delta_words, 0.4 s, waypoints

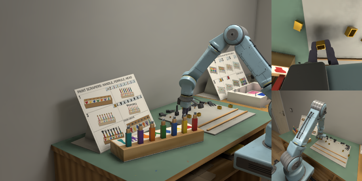R 256 628 1841, -8 100 5, 50 0 86, 20. Base. Camera 1526, 0 26 97, 100 0 0

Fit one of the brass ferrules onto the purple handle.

R left 78 up 47 near 126 cw 9 close 20 B500500500
